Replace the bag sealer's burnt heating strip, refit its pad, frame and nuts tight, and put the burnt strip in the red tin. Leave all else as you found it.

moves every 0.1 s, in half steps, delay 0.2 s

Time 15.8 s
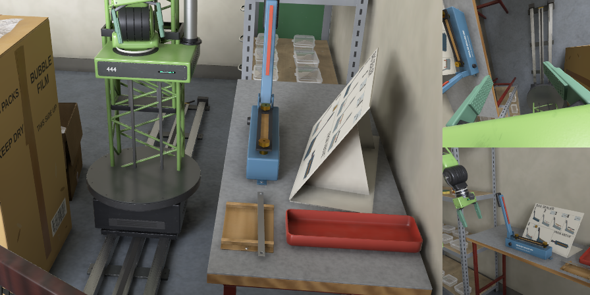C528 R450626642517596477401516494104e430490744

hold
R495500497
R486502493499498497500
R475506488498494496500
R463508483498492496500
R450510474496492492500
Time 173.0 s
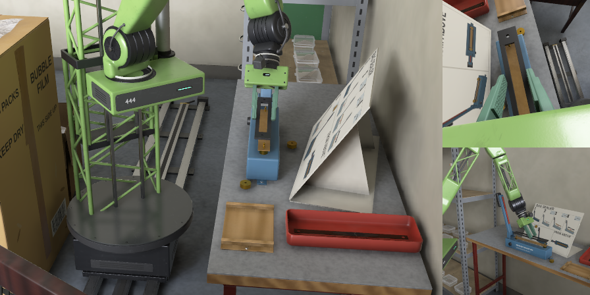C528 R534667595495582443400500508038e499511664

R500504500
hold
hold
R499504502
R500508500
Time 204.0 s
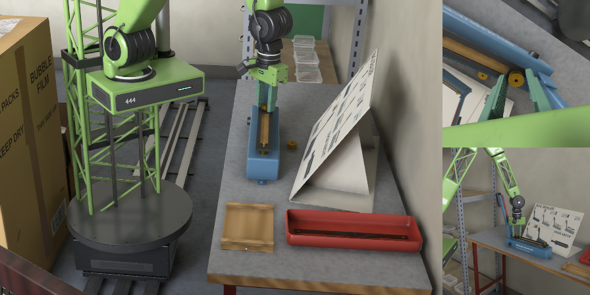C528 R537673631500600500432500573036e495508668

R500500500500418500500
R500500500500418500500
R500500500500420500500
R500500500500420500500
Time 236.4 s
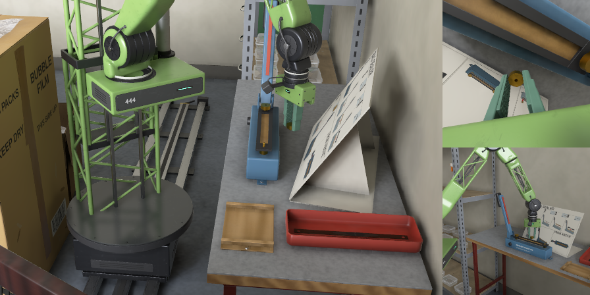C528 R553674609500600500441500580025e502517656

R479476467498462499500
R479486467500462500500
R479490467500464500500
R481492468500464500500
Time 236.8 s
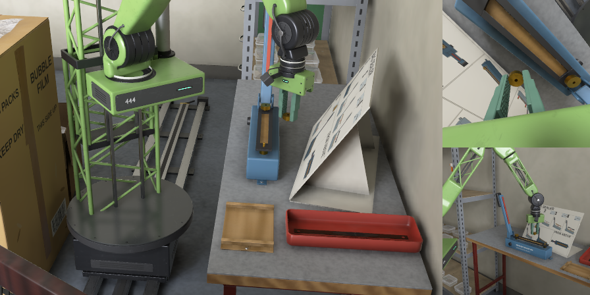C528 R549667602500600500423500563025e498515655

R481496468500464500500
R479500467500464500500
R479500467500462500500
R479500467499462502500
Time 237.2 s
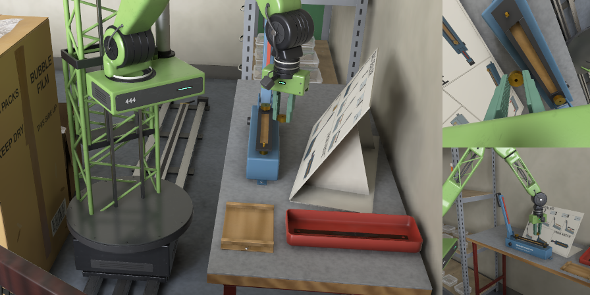C528 R544666595500600500408500540025e494515651

R479500467498464499500
R481502468498464499500
R479502467500464500500
R479502467500464500500
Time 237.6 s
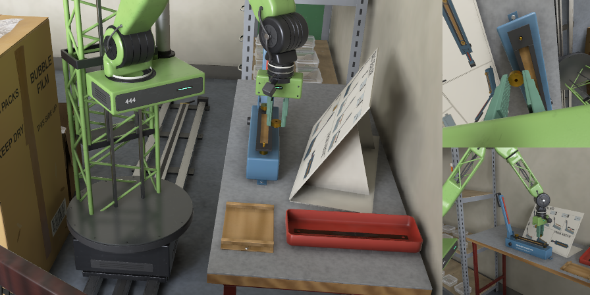C528 R540666588500600500401500512025e492516647

R479502467500464500500
R482504469500466500500
R485508473500470500500
R487510479500476500500
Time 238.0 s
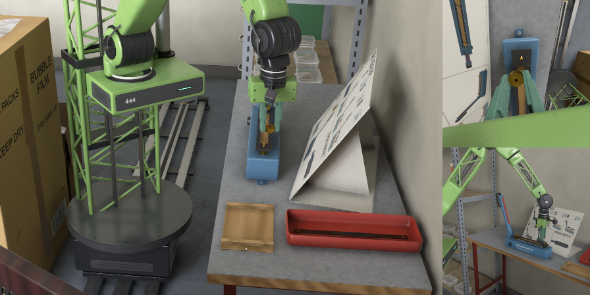C528 R535666580500600500401500484025e489517643

R490510486500484500500
R496514492500492500500
R498514496
R500514500
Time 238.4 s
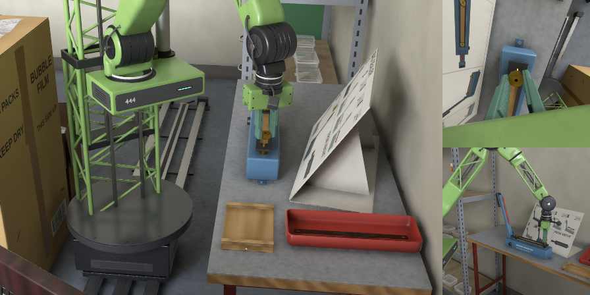C528 R532669575500600500406500466025e489520639

R499512502
hold
R500502500
hold
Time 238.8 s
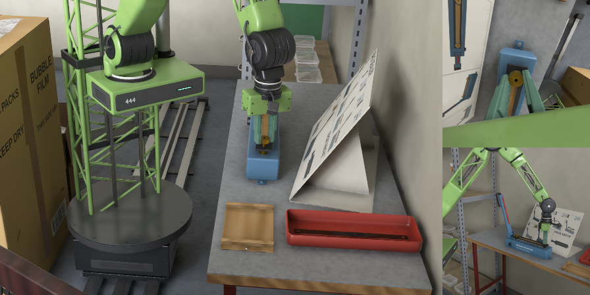C528 R532671575500600500406500465025e489521638

hold
R500502500
R500504500
R500504500
R500504500499504502500
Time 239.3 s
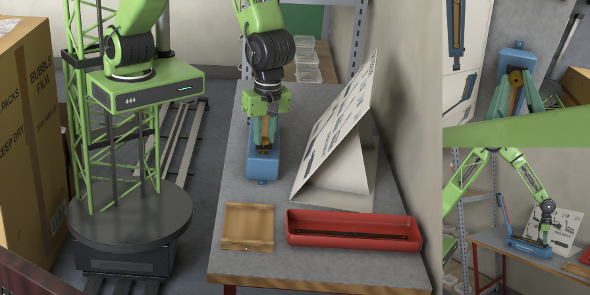C528 R532672575500600500406500465025e489521637

R500502500500532500500
R500502500500564500500
R500502500499578502500
R500502500500580500500
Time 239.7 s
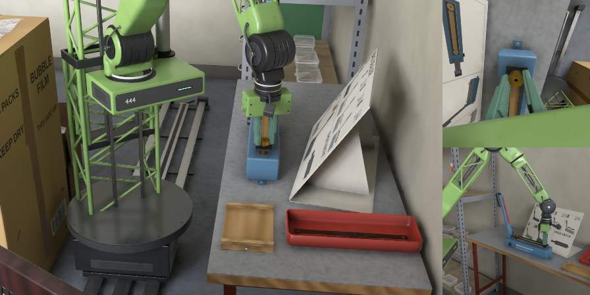C528 R532672575500600500402500481025e490521637

R500502500500580500500
R500502500499580502500
R500502500499580502500
R500502500500582500500
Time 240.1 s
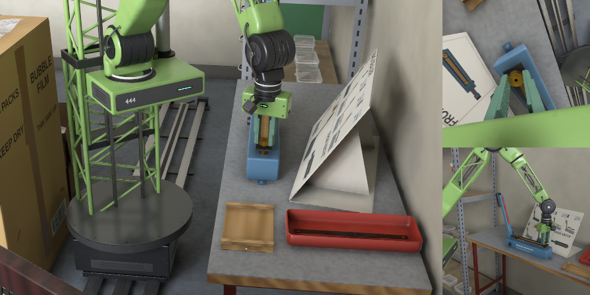C528 R532672575500600500409500540025e490521637

R500502500500580500500
R499502502502580501500
R499502502500580500500
R499502502500580500500
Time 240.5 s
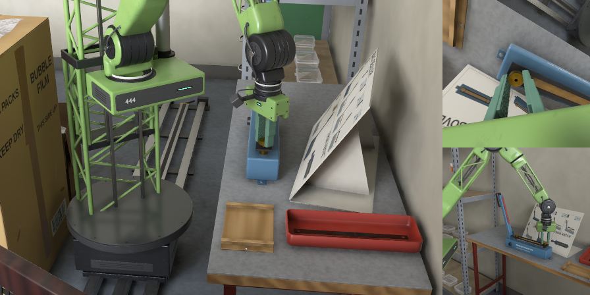C528 R532672575500600500455500589025e490521637

R499502502502580501500
R499502502502580501500
R499502502502580501500
R499502502502580501500
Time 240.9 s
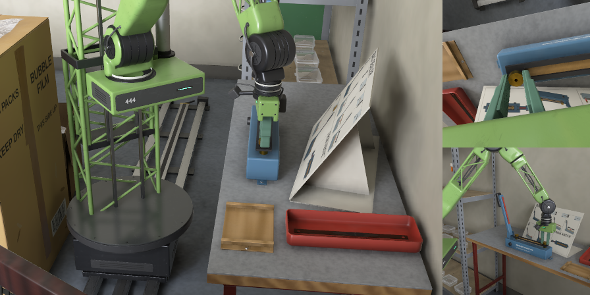C528 R532672575500600500506500600025e490521637

R499502502502580501500
R499502502502580501500
R499502502500580500500
R499502502502580501500
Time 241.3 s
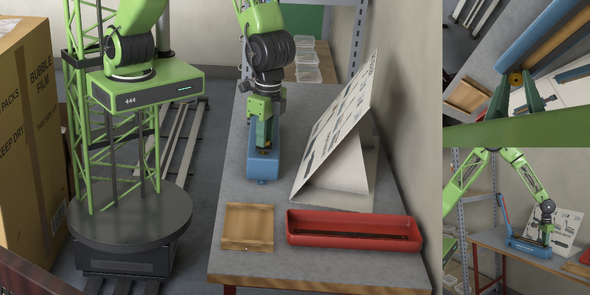C528 R532673575500600500568500573025e490521637

R499502502502580501500
R499502502500580500500
R499502502500580500500
R499502502500580500500
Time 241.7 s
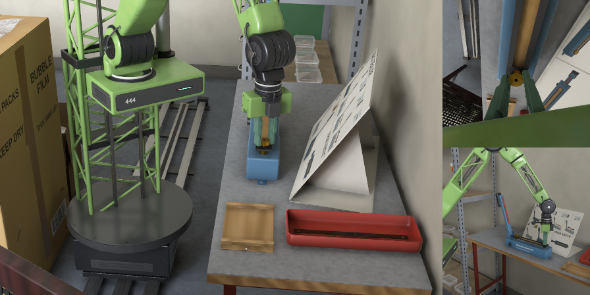C528 R532673575500600500596500529025e490521637

R499502502500580500500
R499502502500580500500
R499502502500580500500
R499502502502580501500
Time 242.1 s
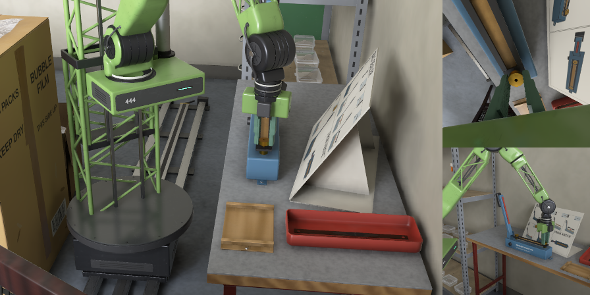C528 R532673575500600500592500462025e490521637

R499502502502580501500
R499502502500580500500
R499502502500578500500
R499502502502578501500
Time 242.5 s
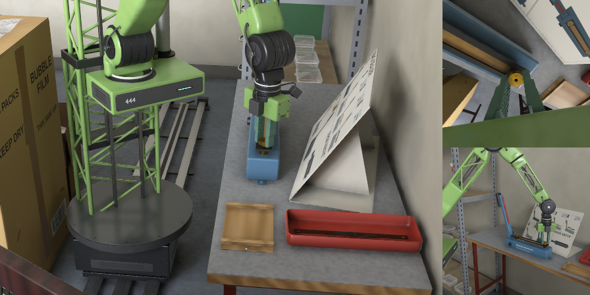C528 R532673575500600500554500416025e490521637

R499502502502580501500
R500502500500580500500
R500502500500578500500
R500502500500568500500
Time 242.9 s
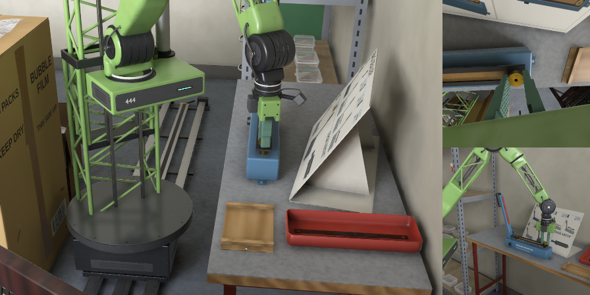C528 R532673575500600500505500400025e490521637

R500502500500552500511
R500502500502530501500
hold
hold
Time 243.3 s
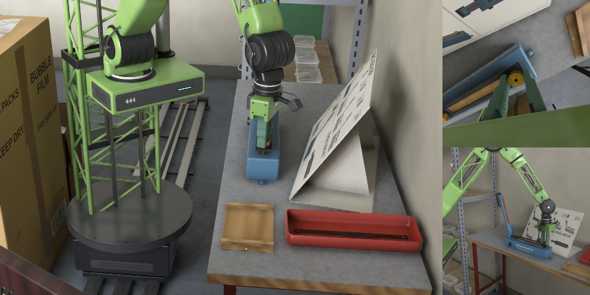C528 R532673575500600500460500408033e490521637

hold
hold
R500500500498466499500
R500500500498432499500
R500500500500420500500
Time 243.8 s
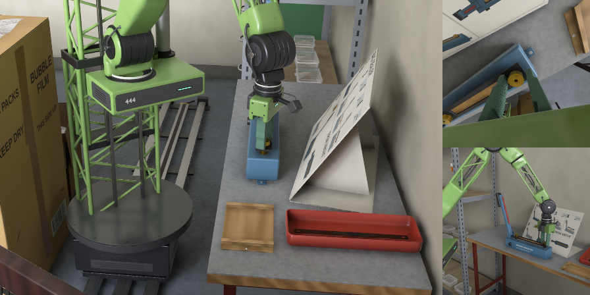C528 R532673575500600500459500409036e490522637

R500500500500420500500
R500500500500422500500
R500500500500422500500
R502500501500420500500
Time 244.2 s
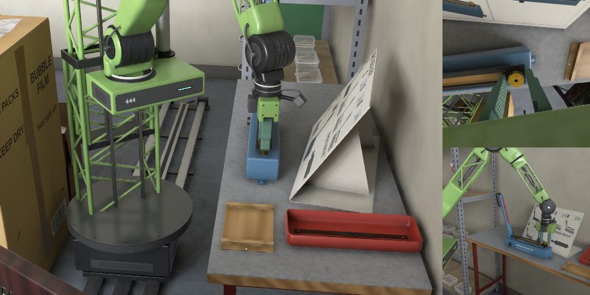C528 R532673575500600500513500401036e490521637

R500500500500420500500
R500500500500420500500
R500500500500420500500
R500500500500420500500
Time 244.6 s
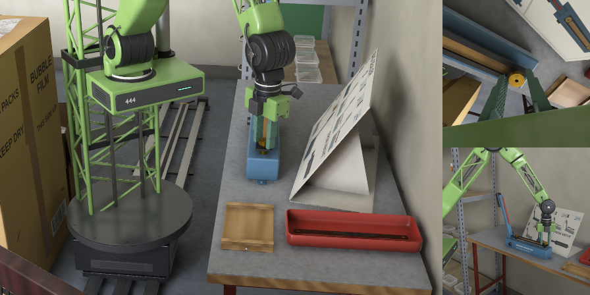C528 R532673575500600500567500426036e490521637

R500500500500420500500
R500500500502422501500
R500500500502422501500
R500500500500420500500
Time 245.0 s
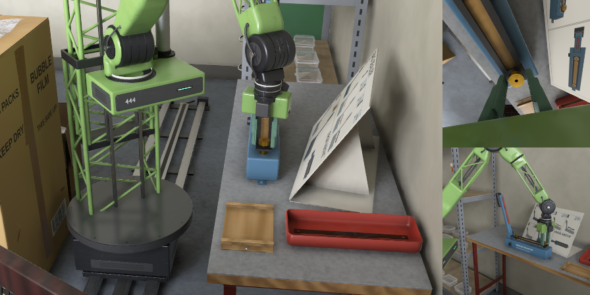C528 R532673575500600500597500477036e490521637

R500500500501420498500
R500500500501420498500
R500502500500420500500
R499500502500420500500
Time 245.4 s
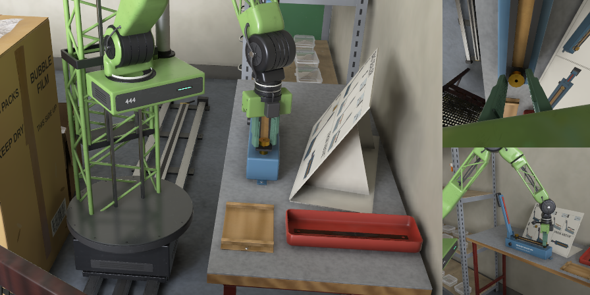C528 R532673575500600500593500536036e490521637

R500498500500420500500
R500500500500420500500
R500500500500420500500
R500500500500422500500
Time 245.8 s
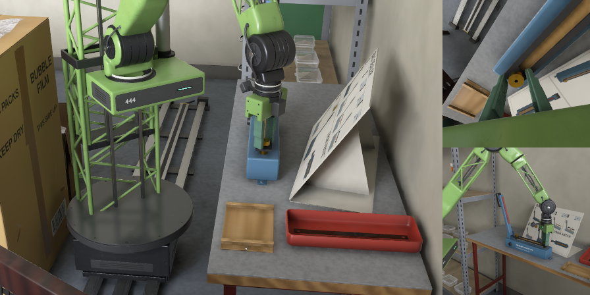C528 R532673575500600500556500583036e490521637

R500500500500422500500
R500500500500420500500
R500500500500420500500
R500500500501420498500
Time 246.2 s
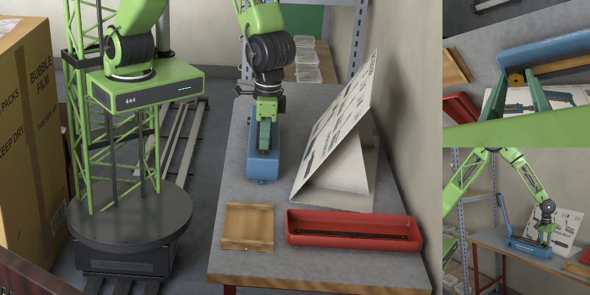C528 R532673575500600500499500600036e490521637

R500500500501420498500
R500500500500420500500
R500500500500420500500
R500500500500422500500
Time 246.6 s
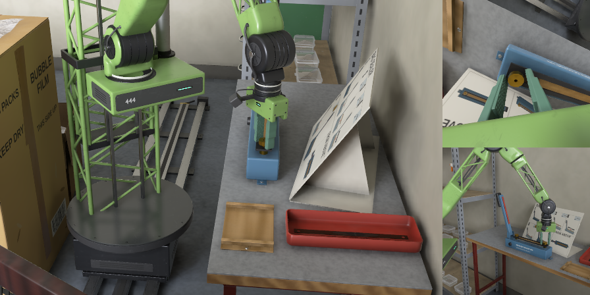C528 R532673575500600500436500576036e490521637

R500500500500422500500
R502500501500420500500
R500500500500420500500
R498500499501422498500
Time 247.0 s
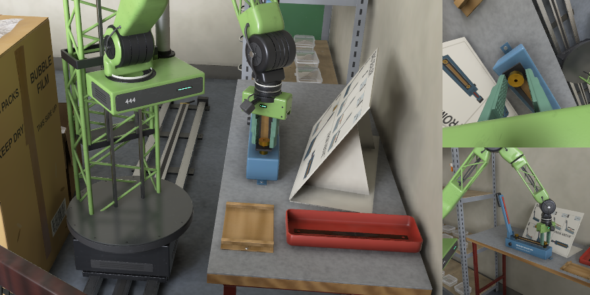C528 R532673575500600500404500526036e490522637

R500500500501434498500
R500500500498448499500
R500500500498470499500
R500498500500490500500
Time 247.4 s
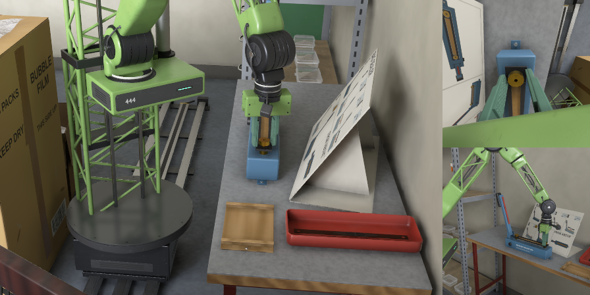C528 R532673575500600500402500478036e490522637

hold
R500500500500500500479
hold
hold
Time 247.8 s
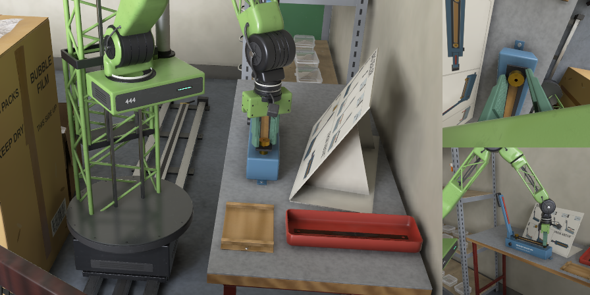C528 R532673575500600500406500465036e490521637

R500500500
hold
hold
R500500500500504500500
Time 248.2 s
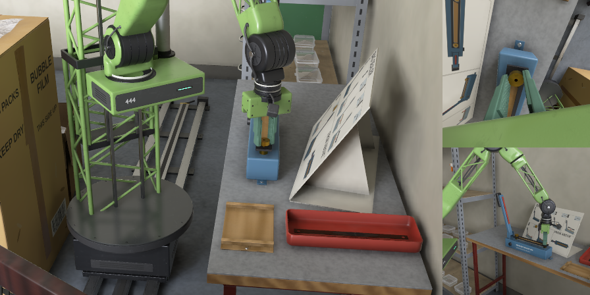C528 R532673575500600500406500465025e490521637

R500500500500532500500
R500500500500562500500
R500500500500576500500
R500500500500580500500
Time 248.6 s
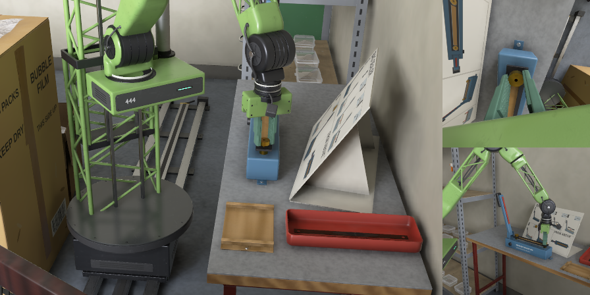C528 R532673575500600500402500481025e490521637

R500500500500580500500
R500500500500580500500
R500500500502580501500
R500500500502580501500
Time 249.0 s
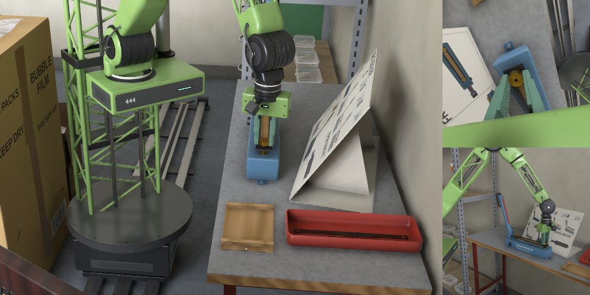C528 R532673575500600500408500540025e490521637

R498500499500580500500
R497500501500580500500
R499500502502580501500
R499500502502578501500
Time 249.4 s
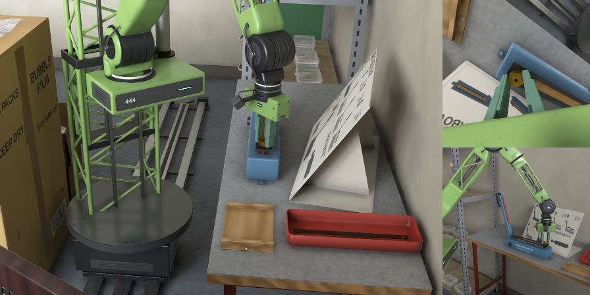C528 R532673575501600500441501581025e490521637

R499500502502578501500
R497500501502580501500
R497500501502580501500
R499500502502580501500
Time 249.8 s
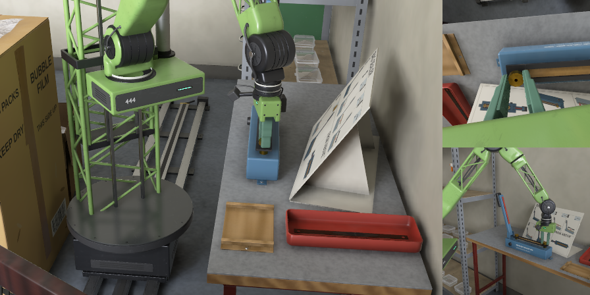C528 R532673575501600500497500600025e490521637

R499500502502580501500
R499500502502580501500
R499500502502580501500
R499500502502580501500
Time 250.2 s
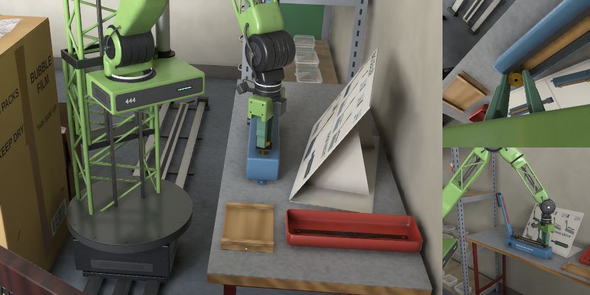C528 R532673575500600499555500584025e490521637

R499500502502580501500
R499500502502580501500
R499500502502580501500
R499500502502580501500
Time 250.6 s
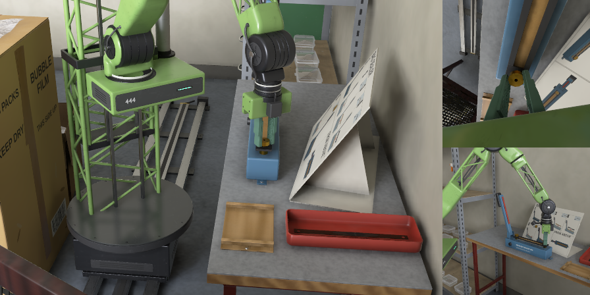C528 R532673575500600499595500530025e490521637

R499500502502580501500
R499500502500580500500
R499500502500580500500
R501500503500580500500
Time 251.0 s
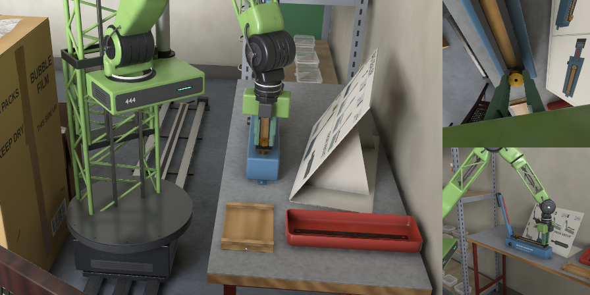C528 R532673575500600500596500470025e490521637

R501500503500580500500
R501500503500580500500
R499500502500580500500
R499500502500578500500
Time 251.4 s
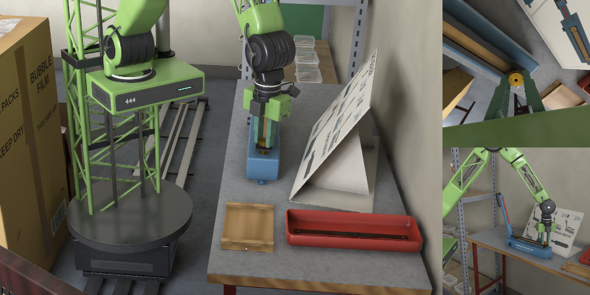C528 R532673575500600500561500421025e490521637

R502500501500578500500
R502500501500580500500
R502500501500580500500
R500500500500568500500
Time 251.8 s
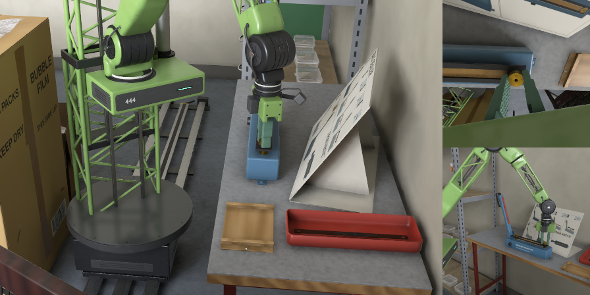C528 R532673575500600500506500400025e490521637

R500500500500554500511
R502500501500532500500
hold
hold
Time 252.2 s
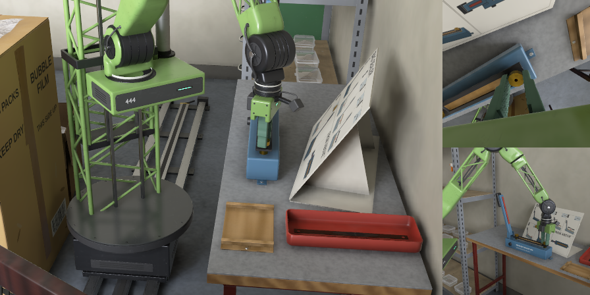C528 R532673575500600500463500407026e490521637

R498498499500500500500
hold
R500500500
hold
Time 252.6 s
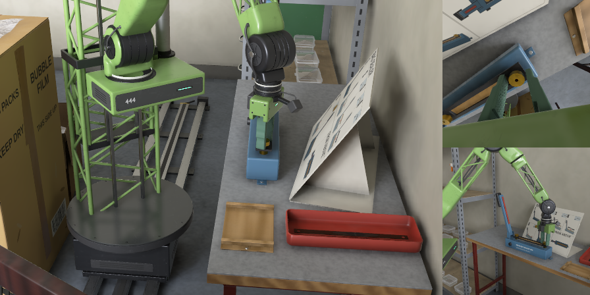C528 R532673575500600500458500409036e490521637

hold
R500500500500466500500
R500500500500432500500
R500500500500420500500
R500500500500420500500
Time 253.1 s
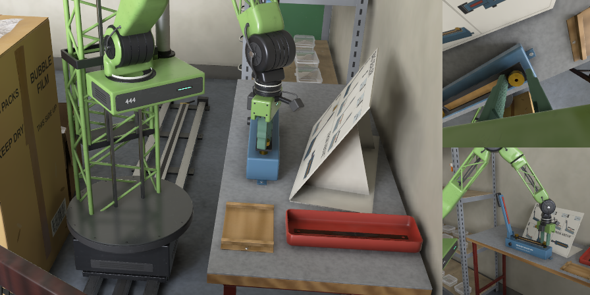C528 R532673575500600500475500403036e490521637

R500500500500422500500
R500500500500422500500
R500500500500420500500
R500500500500420500500
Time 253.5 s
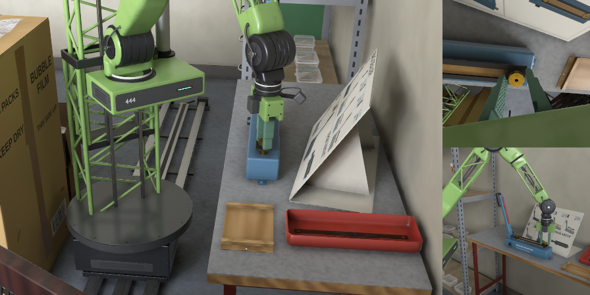C528 R532673575500600500541500409036e490521637

R500500500500420500500
R500500500502420501500
R500500500502420501500
R500500500501420498500
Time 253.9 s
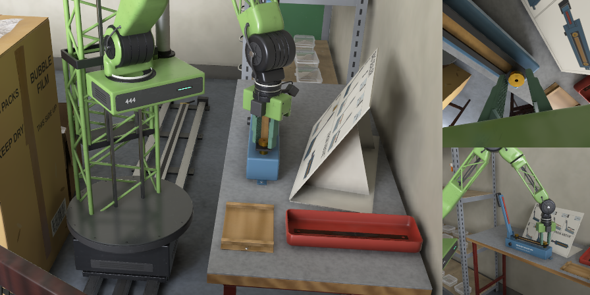C528 R532673575500600499582500443036e490521637

R500500500501420498500
R500500500500422500500
R500500500500422500500
R500500500500420500500
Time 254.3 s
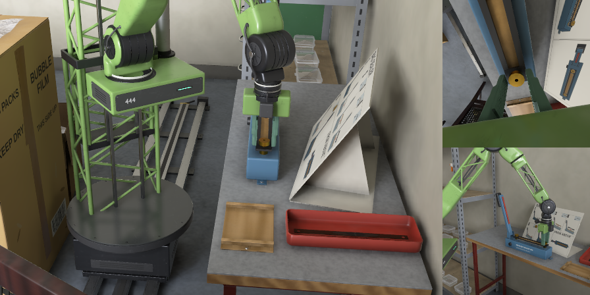C528 R532673575500600500600500500036e490521637

R500500500500420500500
R500500500500420500500
R500500500500420500500
R500500500500420500500
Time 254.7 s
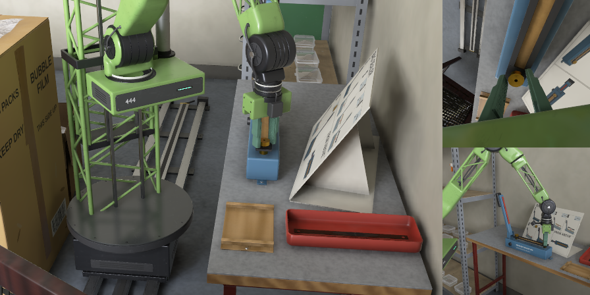C528 R532673575500600500578500563036e490521637

R500500500500420500500
R500500500500420500500
R500500500500422500500
R500500500501422498500
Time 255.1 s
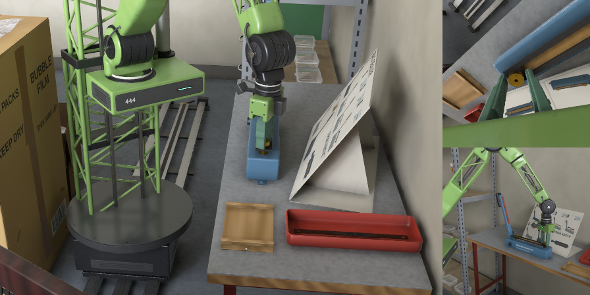C528 R532673575500600500528500596036e490521637

R500500500501420498500
R500500500500420500500
R500500500500420500500
R500500500500420500500
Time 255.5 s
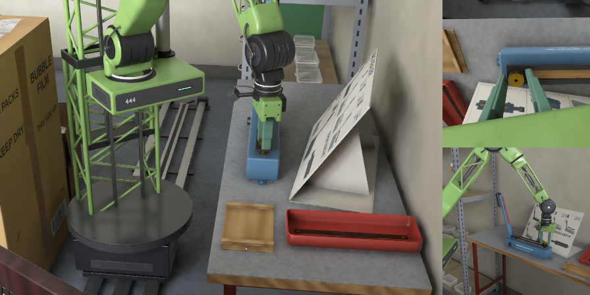C528 R532673575500600500469500595036e490521637

R500500500500420500500
R500500500500420500500
R500500500500422500500
R500500500500422500500
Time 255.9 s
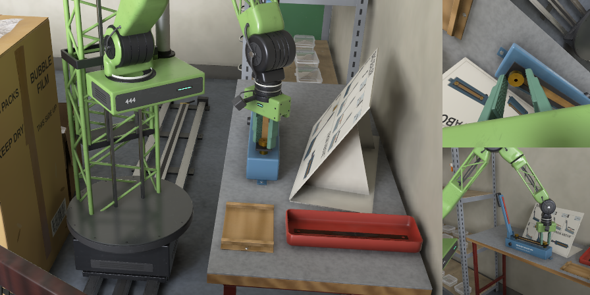C528 R532673575500600500420500560036e490521637

R500500500500420500500
R500500500500420500500
R500500500501422498500
R500500500501434498500
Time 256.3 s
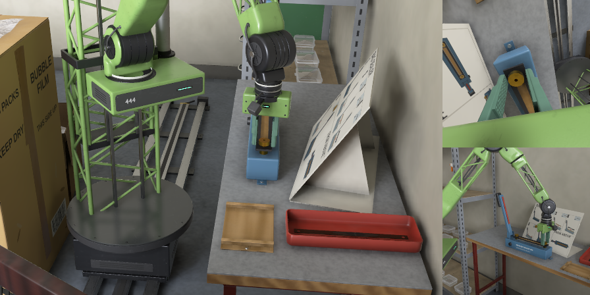C528 R532673575500600500401500511036e490521637

R500500500500448500500
R500500500500470500500
hold
hold
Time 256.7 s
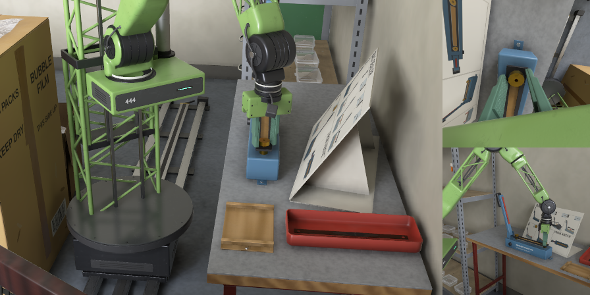C528 R532673575500600500406500465036e490521637

R502500501500500500479
hold
hold
hold
